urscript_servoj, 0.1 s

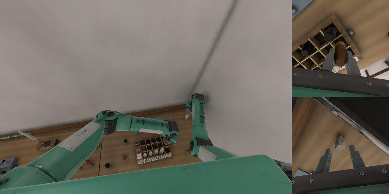R joints 25 10 21 68 0 -95 17, 602 -467 108, 0 1 -100, -64 -77 -1, 42. L joints 57 -11 -107 76 60 -73 56, 380 -197 113, 0 -1 -100, -64 -77 0, 26. Torso joints 892. Base. Head -6 47. Camera 135 -12 882, 68 -7 -73, -11 -99 0
servoj([0.4431, 0.1672, 0.3597, 1.1927, -0.0037, -1.6579, 0.2926]) # right
rq_move(158) # right
servoj([0.9989, -0.1838, -1.8715, 1.3266, 1.0424, -1.2815, 0.9820]) # left
rq_move(194) # left
set_torso([0.892])
set_base([0.000, 0.000, 0.0000])
set_head([-0.1108, 0.8199])

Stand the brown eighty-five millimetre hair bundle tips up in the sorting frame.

servoj([0.4432, 0.1670, 0.3591, 1.1357, -0.0034, -1.6009, 0.2936]) # right
servoj([0.9687, -0.1967, -1.8865, 1.2724, 1.0289, -1.2611, 0.9602]) # left
rq_move(255) # left
set_base([0.000, 0.000, -0.0003])
